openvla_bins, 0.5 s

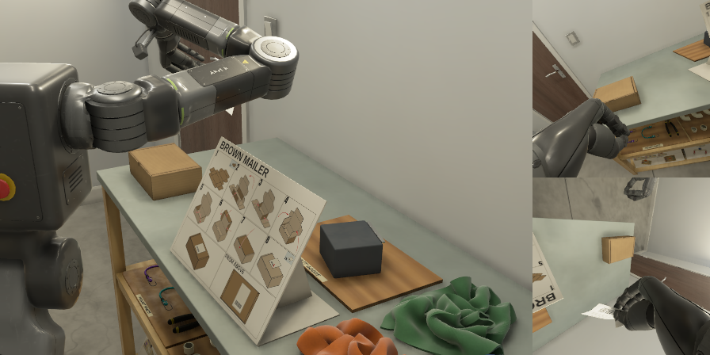R -156 -239 1462, 76 46 45, -58 18 80, 0, tips 15 44 124, 21 54 125, 5 49 125, -12 47 122, -27 49 109. L -521 -50 1658, 28 92 27, -75 39 -54, 0, tips 13 -40 123, 22 -49 125, 4 -49 125, -13 -51 122, -28 -53 109. Base. Camera 1571, -1 -92 -39

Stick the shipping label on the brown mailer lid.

128 128 128 128 128 128 0 128 128 128 128 128 128 128 128 128 128 128 128 128 128 128 128 128 128 128 128 128 0 128 128 128 128 128 128 128 128 128 128 128 128 128 128 128 174 201 91
